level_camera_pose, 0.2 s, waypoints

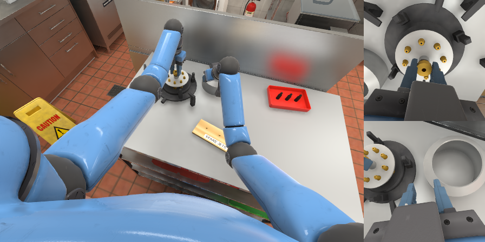R 135 579 598, -15 80 58, 97 0 25, 38. L -32 593 655, 1 100 -1, -90 1 43, 29. Base. Camera 1606, 0 86 51, 100 0 0
R534645399485580558597500525038 L492648414501600499410501543029 B500500500

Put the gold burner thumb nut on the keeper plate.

R534645399485580558597500526038 L492649414500600500410499543020 B500499500
